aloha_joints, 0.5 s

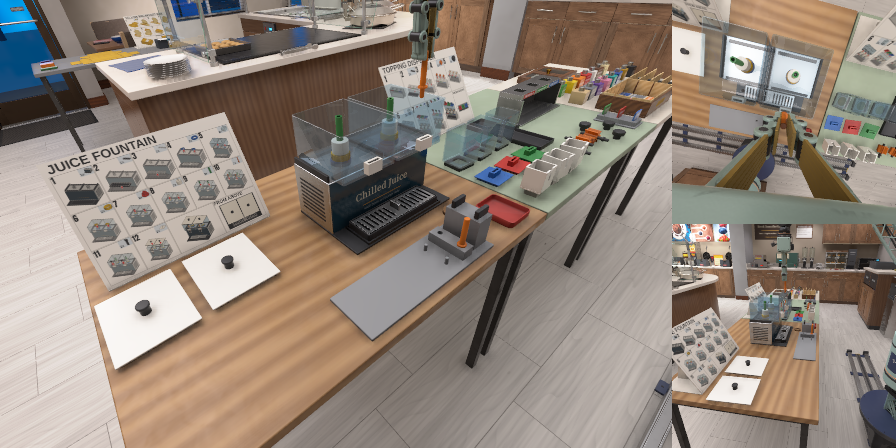R joints 37 34 69 0 78 -17, 719 -521 407, -1 1 -100, -34 -94 -1, 11. Torso joints 23. Base. Camera 518 269 558, 39 -69 -61, -89 -45 -6
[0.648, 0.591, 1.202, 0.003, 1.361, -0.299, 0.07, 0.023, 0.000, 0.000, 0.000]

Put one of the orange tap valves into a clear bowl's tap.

[0.652, 0.642, 1.277, -0.001, 1.224, -0.220, 0.00, 0.023, 0.000, 0.000, 0.000]
